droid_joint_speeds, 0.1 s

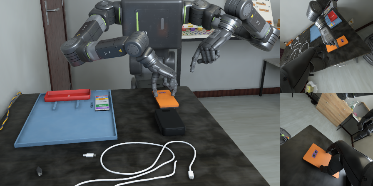R joints 76 17 -68 89 88 -73 -38, 467 58 776, 0 0 -100, -20 98 0, 33, tips 15 14 124, 15 79 125, 6 45 62, -10 42 56, -22 42 51. L joints 73 52 -43 105 91 -89 -21, 486 216 884, -4 10 -99, -37 92 10, 0, tips 33 -78 94, 29 -110 121, 6 -41 64, -10 -37 59, -22 -37 55. Torso joints 169. Base. Camera 1502 32 1161, -94 -6 -35, -6 100 -1

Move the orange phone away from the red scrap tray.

[0.00, 0.00, 0.00, 0.00, 0.00, 0.00, 0.00, 0.81, -0.009, -0.136, 0.030, -0.014, 0.139, 0.030, 0.000, -0.010, 0.036, 0.000, -0.014, 0.036, 0.005, -0.010, 0.026, 0.00, 0.00, 0.00, 0.00, 0.00, 0.00, 0.00, 1.00, 0.000, 0.000, 0.000, 0.000, 0.000, 0.000, 0.000, 0.000, 0.000, 0.000, 0.000, 0.000, 0.000, 0.000, 0.000, 0.000, 0.000, 0.000, 0.00]
